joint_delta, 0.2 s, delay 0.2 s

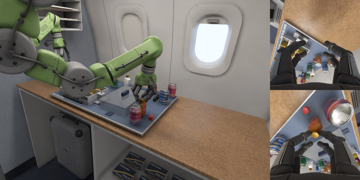R joints 25 -25 70 68 141 141 -37, 456 -302 115, 16 20 -97, -80 60 0, 18, tips 18 -17 147, 18 17 147, -18 14 147, -18 -14 147. L joints 23 -17 86 49 127 152 -47, 483 323 187, 10 -14 -98, 82 58 0, 51, tips 18 33 147, 18 -33 147, -18 -32 147, -18 33 147. Torso joints 751. Base. Camera -151 -629 435, 79 48 -38, 54 -84 5

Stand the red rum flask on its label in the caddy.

R500500500500500500500502t500500500i500502500m500492500r500508500 L500500500500500500500501t500500500i500500500m500500500r500500500 B500500500
